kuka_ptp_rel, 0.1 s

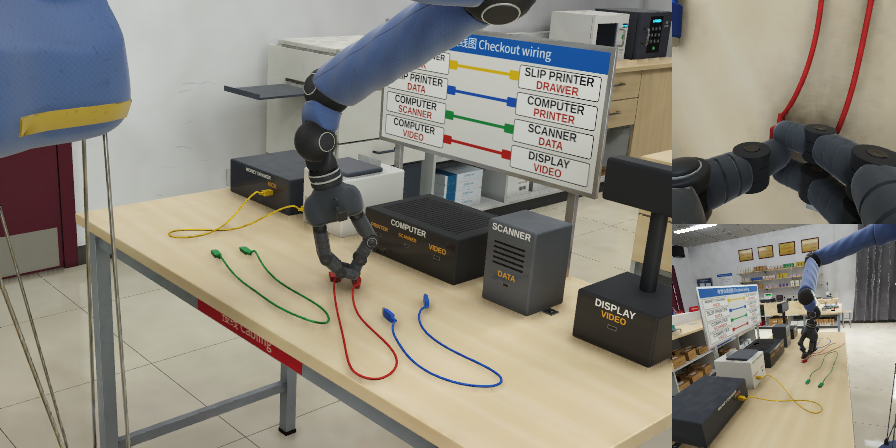R joints 80 34 -120 113 -69 -37 29, 620 -212 837, 23 -18 -96, -74 60 -30, 0, tips 0 -7 172, 15 1 175, -15 1 175. Torso joints 890. Base. Camera -562 -1204 1426, 72 63 -31, 67 -74 4

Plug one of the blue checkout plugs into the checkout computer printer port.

PTP_REL {A1 -0.04, A2 0.19, A3 0.02, A4 -0.33, A5 0.32, A6 0.08, A7 -0.61}
SET_thumb({thumb_x 0.0, thumb_y -0.3, thumb_z 1.7})
SET_index({index_x 0.0, index_y 1.0, index_z 1.1})
